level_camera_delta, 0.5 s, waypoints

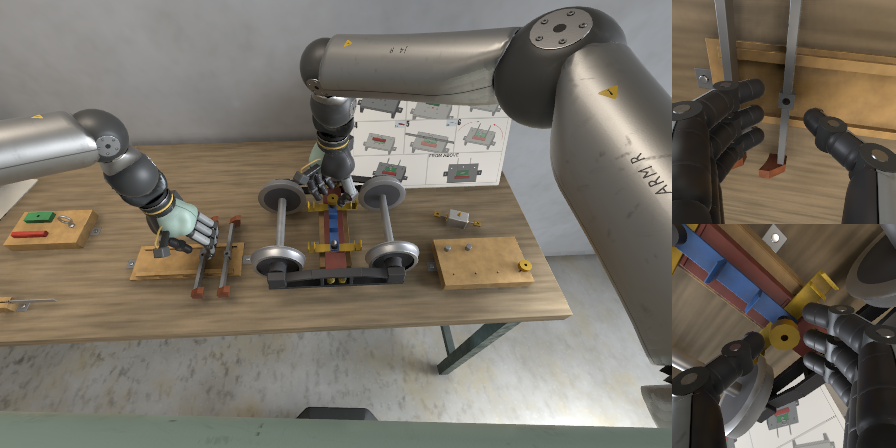R -7 548 475, -1 100 1, -76 -1 64, 32, tips 0 -25 145, 23 23 146, 0 24 147, -23 24 146. L -309 613 377, 12 99 0, -99 12 -5, 32, tips 0 25 145, 23 -24 146, 0 -24 147, -23 -24 146. Base. Head 1 54. Camera 676, 0 81 58, 100 0 0

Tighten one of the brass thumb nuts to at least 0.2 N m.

R501499501501367498501t500499500i500500500m500500500r500499500 L500500500500500500501t500500500i500500500m500500500r500500500 B500500500 E500500
